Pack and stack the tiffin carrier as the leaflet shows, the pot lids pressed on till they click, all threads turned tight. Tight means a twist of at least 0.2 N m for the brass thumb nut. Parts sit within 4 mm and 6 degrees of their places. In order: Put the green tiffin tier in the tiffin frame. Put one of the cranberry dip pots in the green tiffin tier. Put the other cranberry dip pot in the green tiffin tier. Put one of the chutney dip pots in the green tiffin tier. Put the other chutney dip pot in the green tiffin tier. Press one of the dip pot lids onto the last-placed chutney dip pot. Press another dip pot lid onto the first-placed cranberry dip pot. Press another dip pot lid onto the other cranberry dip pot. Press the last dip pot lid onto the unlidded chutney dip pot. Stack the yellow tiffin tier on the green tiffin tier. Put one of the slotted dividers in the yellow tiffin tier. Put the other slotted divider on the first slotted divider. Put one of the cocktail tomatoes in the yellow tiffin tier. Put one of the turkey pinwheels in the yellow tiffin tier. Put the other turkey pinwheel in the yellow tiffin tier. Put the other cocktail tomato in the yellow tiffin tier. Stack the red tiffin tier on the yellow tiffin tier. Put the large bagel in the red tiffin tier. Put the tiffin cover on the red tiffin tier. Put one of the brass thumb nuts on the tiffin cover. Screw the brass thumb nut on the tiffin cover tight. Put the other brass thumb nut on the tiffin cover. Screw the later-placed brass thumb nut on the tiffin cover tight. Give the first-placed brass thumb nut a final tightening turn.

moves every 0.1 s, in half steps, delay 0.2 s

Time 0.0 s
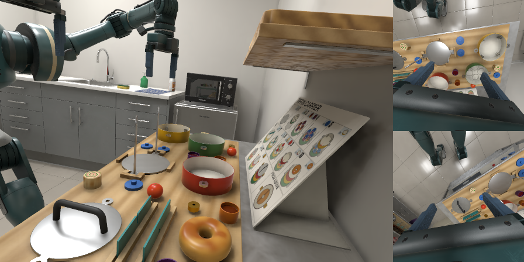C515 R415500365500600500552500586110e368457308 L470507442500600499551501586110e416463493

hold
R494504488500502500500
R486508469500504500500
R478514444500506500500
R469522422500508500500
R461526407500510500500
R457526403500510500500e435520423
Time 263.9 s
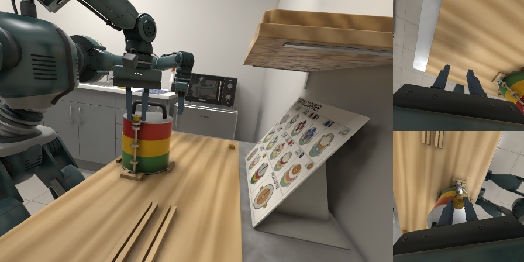C515 R464535389500600500400500490024e419451336 L487543482501600501499501400041e439497540

hold
hold
hold
R502500499500500500510
hold
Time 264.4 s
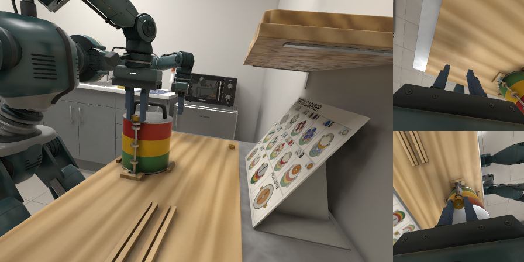C515 R464535389500600500402500519024e419450337 L487543482501600501499501400041e439497540

hold
hold
R498500501500490500500
R500500500500474500500
R500500500500448500500
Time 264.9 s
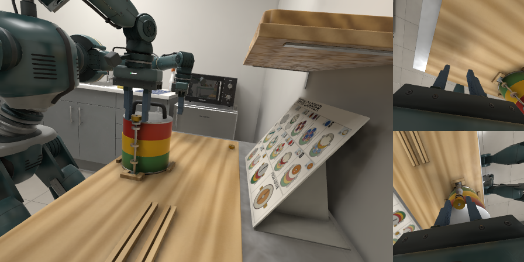C515 R464535388500600500402500517034e419450337 L487543482501600501499501400041e439497540

R500500500500420500500
R500500500500400500500
R500500500500392500500
R500500500500390500500e510526484
R500502500500390500500
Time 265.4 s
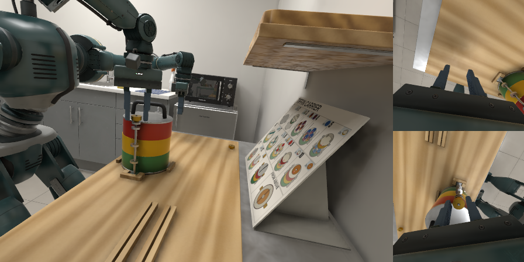C515 R464535388500600500414500449034e421456332 L487543482501600501499501400041e439497540

R500500500500392500500
R500500500500392500500
R500500500500392500500
R500502500500390500500e506522490
R500500500500390500500
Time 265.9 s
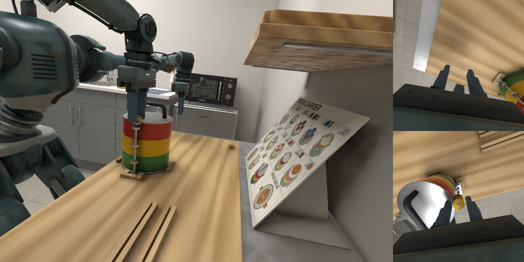C515 R464535388500600500494500400034e424463328 L487543482501600501499501400041e439497540

R500500500500390500500
R500500500500392500500
R500500500500392500500e505518493
R498500501501390502500
R500500500501390502500
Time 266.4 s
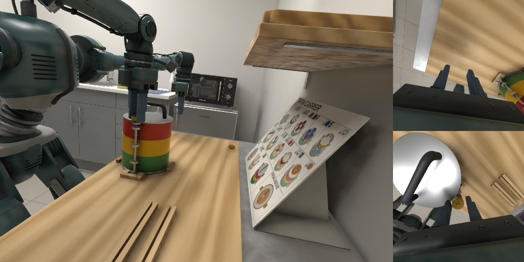C515 R464535388500600499580500440034e425469326 L487543482501600501499501400041e439497540

R500502500500392500500
R500500500500392500500e504514495
R500500500500390500500
R500500500500390500500
R500502500500392500500
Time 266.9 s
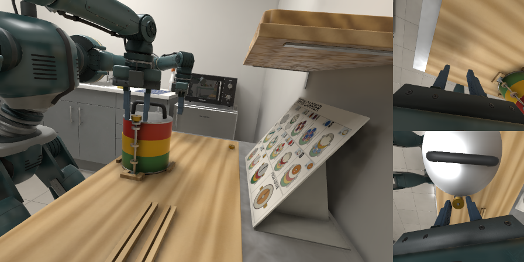C515 R464535388500600499595500532034e427474324 L487543482501600501499501400041e439497540

R500500500501392502500e503514496
R500500500501390502500
R500500500500390500500
R500500500500392500500
R500500500500392500500e504512498
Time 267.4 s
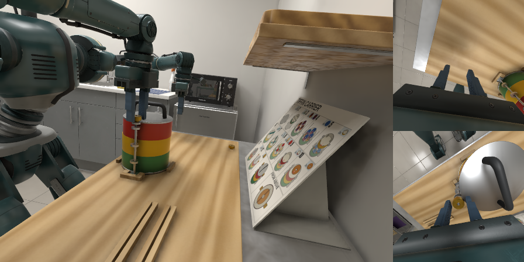C515 R464535388500600499526501597034e428479323 L487543482501600501499501400041e439497540

R500500500500398500500
R500500500500410500500
R500500500500436500500
R500500500500468500500
hold
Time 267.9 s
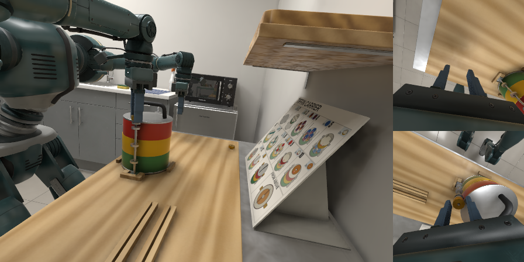C515 R464535388500600500447500585034e429482323 L487543482501600501499501400041e439497540

hold
R500500500500500500480
hold
hold
hold
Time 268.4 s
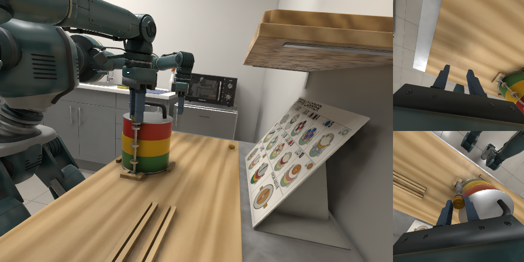C515 R464535389500600500444500583025e429482323 L487543482501600501499501400041e439497540

R502500499500510500500
R502502499500526500500
R502502499500552500500e496486500
R502502499500582500500
R502502499500602500500
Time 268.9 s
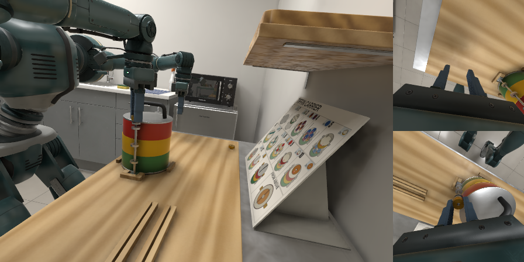C515 R464535389500600500460500592024e428481323 L487543482501600501499501400041e439497540

R502502499500608500500
R502502499500608500500
R502502499500610500500e496480505
R502502499498612501500
R502502499498612501500
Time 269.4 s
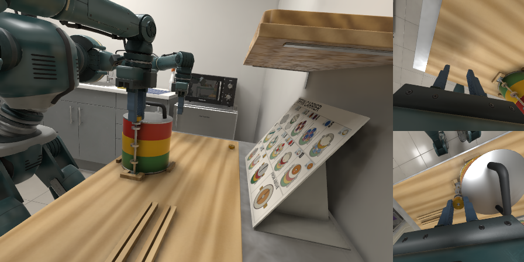C515 R464535389500600500549500587024e428478323 L487543482501600501499501400041e439497540

R501502497500610500500
R501502497500610500500e496482505
R501502497498610501500
R501502497498610501500
R501502497498610501500e493474508
